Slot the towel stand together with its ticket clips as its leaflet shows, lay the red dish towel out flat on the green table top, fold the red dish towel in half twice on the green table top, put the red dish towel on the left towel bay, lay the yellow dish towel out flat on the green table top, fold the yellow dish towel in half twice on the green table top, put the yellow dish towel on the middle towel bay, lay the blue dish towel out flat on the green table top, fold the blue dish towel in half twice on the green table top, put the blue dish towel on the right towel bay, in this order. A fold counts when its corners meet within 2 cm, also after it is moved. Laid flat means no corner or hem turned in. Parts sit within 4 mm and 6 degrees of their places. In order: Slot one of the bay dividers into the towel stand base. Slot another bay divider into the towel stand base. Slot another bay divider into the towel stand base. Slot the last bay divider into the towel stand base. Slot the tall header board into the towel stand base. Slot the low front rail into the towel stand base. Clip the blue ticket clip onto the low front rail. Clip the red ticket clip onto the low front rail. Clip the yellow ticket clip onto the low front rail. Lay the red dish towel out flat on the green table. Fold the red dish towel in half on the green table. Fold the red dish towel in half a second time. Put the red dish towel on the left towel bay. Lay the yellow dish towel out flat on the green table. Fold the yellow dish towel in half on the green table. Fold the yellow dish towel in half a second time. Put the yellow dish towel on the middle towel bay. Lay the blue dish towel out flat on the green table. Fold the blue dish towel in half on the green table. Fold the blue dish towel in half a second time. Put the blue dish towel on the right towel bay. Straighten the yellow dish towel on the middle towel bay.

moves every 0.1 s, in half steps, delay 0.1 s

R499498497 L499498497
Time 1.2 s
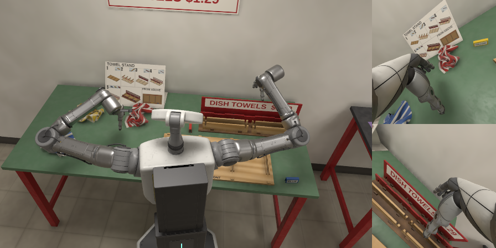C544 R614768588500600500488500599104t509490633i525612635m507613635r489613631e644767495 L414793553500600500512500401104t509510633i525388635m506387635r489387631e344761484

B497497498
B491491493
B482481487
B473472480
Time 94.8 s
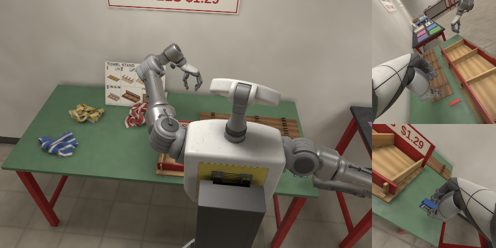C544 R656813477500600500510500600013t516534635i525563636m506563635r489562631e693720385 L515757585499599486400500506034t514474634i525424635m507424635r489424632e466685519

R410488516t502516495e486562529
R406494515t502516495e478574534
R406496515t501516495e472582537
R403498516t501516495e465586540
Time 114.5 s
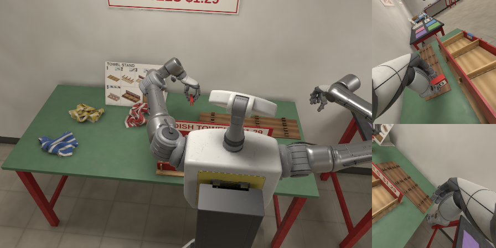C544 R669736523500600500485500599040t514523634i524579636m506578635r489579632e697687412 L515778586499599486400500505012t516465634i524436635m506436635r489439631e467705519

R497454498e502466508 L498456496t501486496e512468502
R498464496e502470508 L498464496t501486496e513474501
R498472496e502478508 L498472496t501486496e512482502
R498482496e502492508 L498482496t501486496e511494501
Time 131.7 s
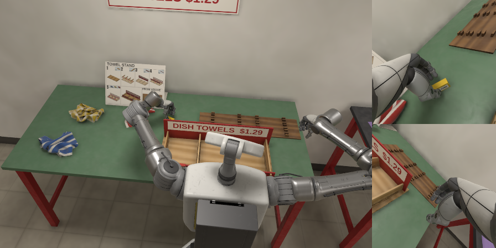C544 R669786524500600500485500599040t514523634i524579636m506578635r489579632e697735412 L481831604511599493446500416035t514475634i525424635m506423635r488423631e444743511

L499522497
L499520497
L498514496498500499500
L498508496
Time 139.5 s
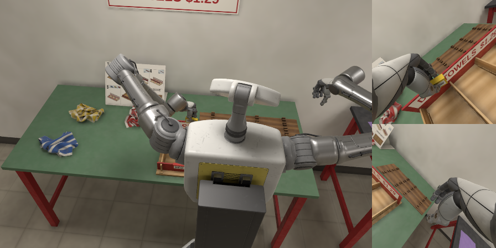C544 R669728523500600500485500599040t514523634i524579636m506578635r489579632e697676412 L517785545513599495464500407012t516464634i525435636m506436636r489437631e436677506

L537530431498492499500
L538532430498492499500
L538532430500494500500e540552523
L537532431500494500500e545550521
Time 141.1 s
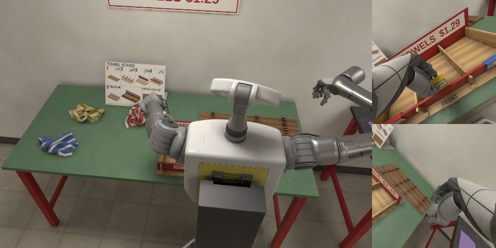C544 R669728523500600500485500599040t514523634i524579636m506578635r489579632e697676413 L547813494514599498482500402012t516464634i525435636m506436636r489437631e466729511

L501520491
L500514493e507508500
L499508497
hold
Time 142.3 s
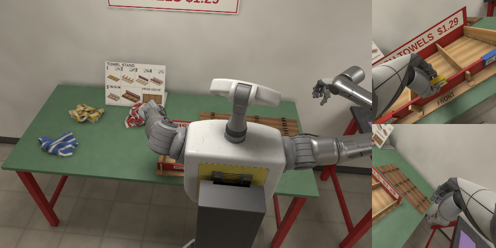C544 R669727523500600500485500599040t514523634i524579636m506578635r489579632e697677413 L548818493517598501482505402012t516464634i525435636m506436636r489437631e464738506

L498510499
L497510498
L497510498
L498510496
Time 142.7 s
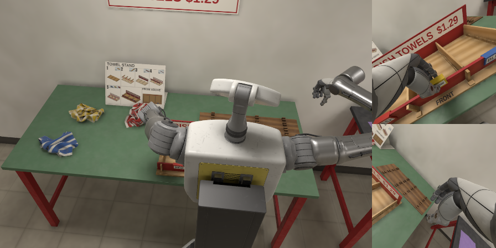C544 R669728524500600500485500599040t514523634i524579636m506578635r489579632e697677413 L548821493517598501482505402012t516464634i525435636m506436636r489437631e463740505

L499510497
L498510499
L498510499
L498510499
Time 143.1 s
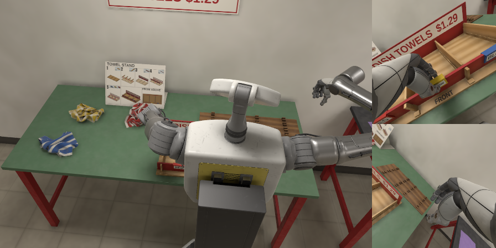C544 R669727523500600500485500599040t514523634i524579636m506578635r489579632e697677413 L548823492517598501482505402012t516464634i525435636m506436636r489437631e463741504

L498510499
L497510498
L497510498e504500500
L498510499
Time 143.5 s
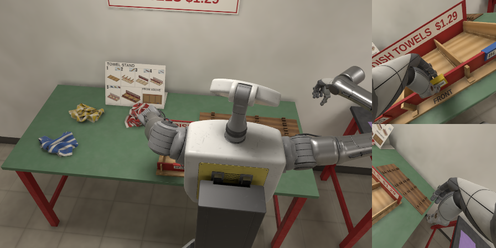C544 R669728523500600500485500599040t514523634i524579636m506578635r489579632e697677413 L548826492517598501482505402012t516464634i525435636m506436636r489437631e463743503

L498510499
L498498499
hold
hold
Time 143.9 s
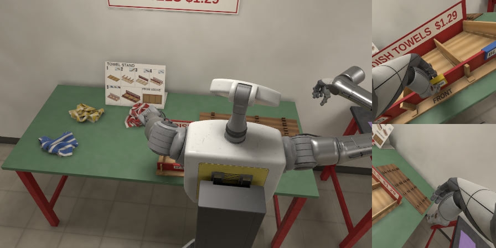C544 R669727523500600500485500599040t514523634i524579636m506578635r489579632e697677413 L548826492517598501482505402012t516464634i525435636m506435636r489437631e464742503

hold
hold
hold
Lt502489497i499507498m500503498
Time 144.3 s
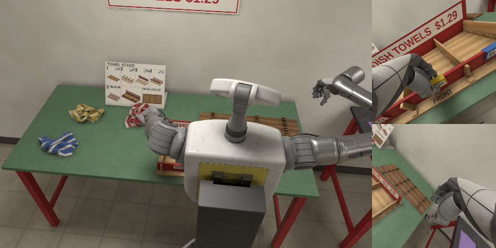C544 R669728523500600500485500599040t514523634i524579636m506578635r489579632e697677413 L548826493517598501482505402012t516464634i525435636m506435636r489437631e464742503

L498498499t501495499i499503499m500501499r500501500
Lt500501500i500499500m500499500r500499500
L498496499
L497484498i500499500m500499500r500499500
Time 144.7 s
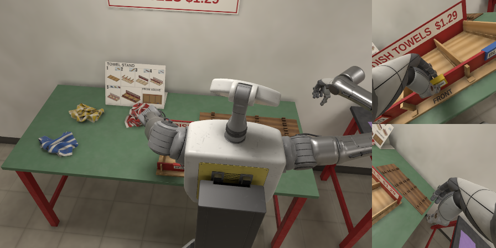C544 R669728523500600500485500599040t514523634i524579636m506578635r489579632e697677413 L548826493517598501482505402014t516465634i525434636m507435635r489437632e464742503

L497468498t500500499i500499500m500499500r500499500e499482511
L499454497t500502500i500497500m500497500r500497500e501474514
L499452497t499506500i500494500m500493500r500493500e499474513
L498468499t498509500i500492500m500490500r500490500e499482509
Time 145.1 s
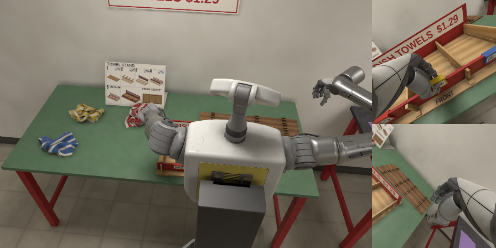C544 R669727523500600500485500599040t514523634i524579636m506578635r489579632e697676413 L548820493518598501482505402017t516466634i525432636m507433636r489435632e463739505

Lt498510500i500491500m500490500r500490500
Lt499506500r500492500
hold
L497496498
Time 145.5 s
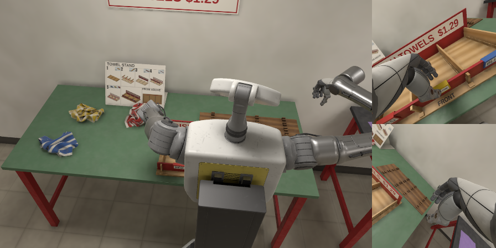C544 R669728523500600500485500599040t514523634i524579636m506578635r489579632e697676413 L548816493517598501482505402037t514476634i525423636m507422636r489423632e463737506

L494490503
L487480511501502503500
L475462523500502507500
L465448533499504509500e475434523
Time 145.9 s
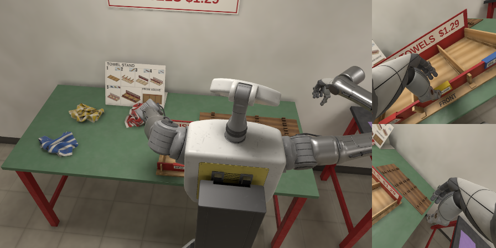C544 R669727523500600500485500599040t514523634i524579636m506578635r489579632e697676413 L547814494517599502481505402039t514477634i525422636m507421636r489421632e461735507

L460436542500504512500e471416527
L456430544500504512500e468406523
L454426545500504512500
L453428547500506512500
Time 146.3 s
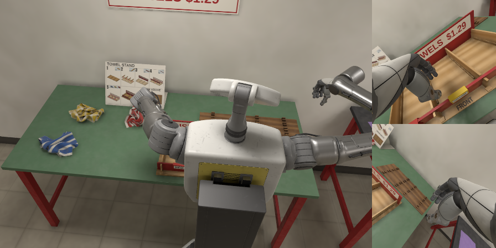C544 R669728524500600500485500599040t514523634i524579636m506578635r489579632e697677413 L539802502509600501478503402039t514477634i525422636m507421636r489421632e455719511

L453428547500506512500e453400501
L451430546499508509500e448400491
L448432546500510504500e438400479
L447434548501512503500
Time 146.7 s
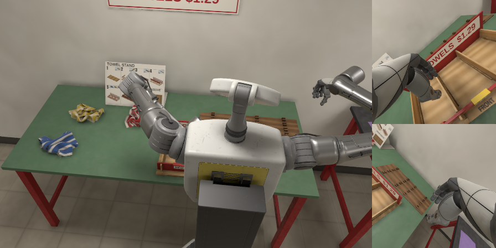C544 R669727523500600500485500599040t514523634i524579636m506578635r489579632e697676412 L528787512501600500473501404039t514477634i525422636m507421636r489421632e444698511

L444434549499514502500
L443434548500514500500
L443434548501514498500
L445436547500514500500e449428443
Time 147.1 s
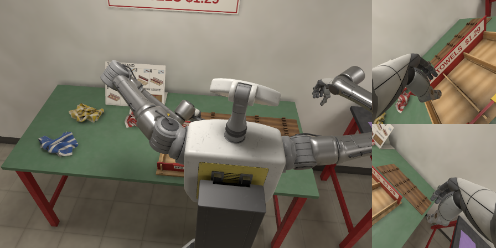C544 R669727524500600500485500599040t514523634i524579636m506578635r489579632e697676412 L517772523500600500464500407039t514477634i525422636m507421636r489421632e429679501

L445436547500514500500e458428444
L447436548500514500500
L449440545500514500500
L454446540500512500500
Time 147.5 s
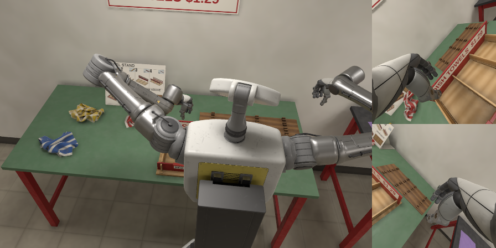C544 R669727523500600500485500599040t514523634i524579636m506578635r489579632e697676413 L505759533500600500454500411039t514477634i525422636m507421636r489421632e418664488

L465460529502508501500
L478474518502504501500
L489488507
L496496500500500500500
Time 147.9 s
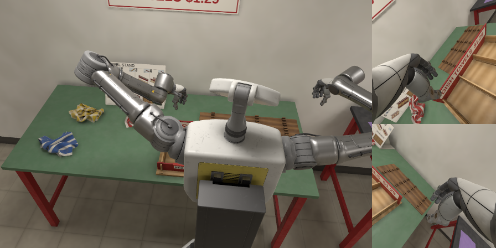C544 R669727523500600500485500599040t514523634i524579636m506578635r489579632e697676413 L497750540500600500448501415039t514477634i525422636m507421636r489421632e415657481

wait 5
L499500497
hold
L498500496
hold
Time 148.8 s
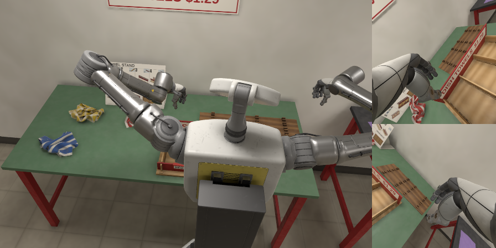C544 R669727524500600500485500599040t514523634i524579636m506578635r489579632e697676413 L497750540500600500448500415039t514477634i525422636m507421636r489421632e415657480

hold
B500502500
B500507500
B499514500
B498521500
